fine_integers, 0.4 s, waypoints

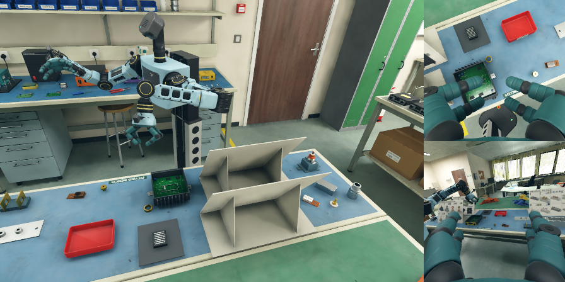R 520 -193 390, 14 99 -7, 98 -15 -13, 112, tips 19 -66 131, 19 66 131, -19 66 131, -19 -66 131. L 396 453 244, 30 29 -91, 69 -72 0, 30, tips 19 23 109, 19 -23 109, -19 -23 109, -19 24 110. Base. Camera 693 1201 781, -55 -63 -55, -77 63 4
52008,-19270,39049,-14247,-10767,-11838,11170,1857,-6584,13116,1857,6568,13122,-1857,6569,13122,-1857,-6568,13122,39632,45316,24354,-27104,-10826,-5988,3009,1863,2307,10902,1857,-2322,10943,-1857,-2276,10941,-1857,2351,10950,0,0,0

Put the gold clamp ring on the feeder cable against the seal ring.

51914,-19307,39087,-14240,-10774,-11856,11170,1857,-6583,13117,1857,6567,13123,-1857,6567,13123,-1857,-6567,13123,39566,45301,24390,-27107,-10829,-6003,3006,1862,2311,10896,1857,-2328,10934,-1857,-2260,10930,-1857,2355,10942,3688,-1177,2
